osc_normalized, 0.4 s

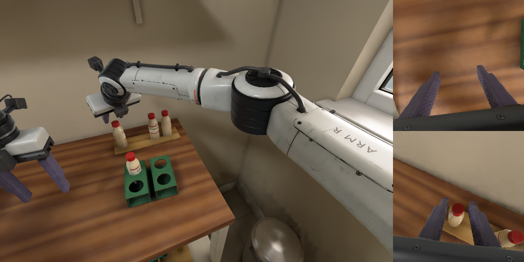R 725 90 1009, 62 27 -74, 40 -92 0, 39. L 501 246 968, 0 0 -100, 2 -100 0, 71. Base. Camera 152 -26 1350, 75 -24 -62, -31 -95 0

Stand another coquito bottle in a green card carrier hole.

[0.015, 0.003, -0.002, 0.000, 0.000, 0.000, 0.38, 0.000, 0.000, 0.000, 0.000, 0.000, 0.000, -0.10, 0.000, 0.000, 0.000]
